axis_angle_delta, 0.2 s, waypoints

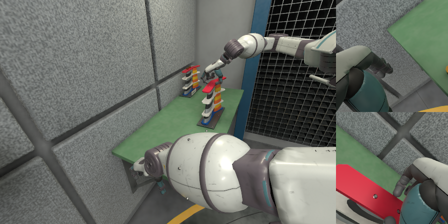R 533 -506 1064, -6 -11 -99, 88 -47 0, 27, tips 24 24 135, 26 88 135, 9 56 79. L 900 95 863, -1 0 -100, -83 56 1, 119, tips 21 14 152, 34 -128 154, 9 -130 155. Base. Camera 757 496 1422, 8 -87 -49, -100 -5 -8

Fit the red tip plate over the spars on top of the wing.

right position: 0.0 0.0 -0.2; rotation: -0.91 0.23 0.36 0.2; gripper: 1.2; thumb: 0.1 2.3 -0.8; index: 0.3 -2.1 -1.0; middle: 0.0 0.0 0.0
left position: 0.0 0.0 0.0; thumb: 0.1 0.0 0.1; index: 0.0 -0.2 0.0; middle: 0.0 0.0 0.0
base: 0.0 0.0 0.0
